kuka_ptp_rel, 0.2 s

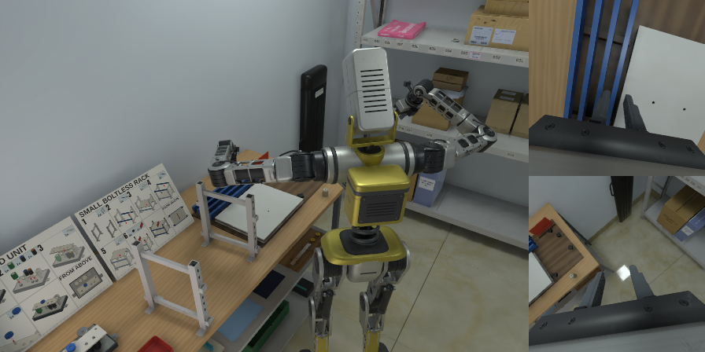R joints 77 66 -51 111 -98 87 22, 489 -283 1179, 52 19 -84, 34 -94 0, 44. L joints 51 70 -60 79 -95 72 -34, 462 460 917, 14 -12 -98, -63 -78 0, 25. Torso joints 483. Base. Camera -1044 420 1943, 83 -5 -55, -9 -100 -3

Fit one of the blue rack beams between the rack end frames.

L: PTP_REL {A1 0.09, A2 -0.48, A3 -0.12, A4 -1.01, A5 -0.06, A6 0.27, A7 -1.04}
L: GRIP(21.8)
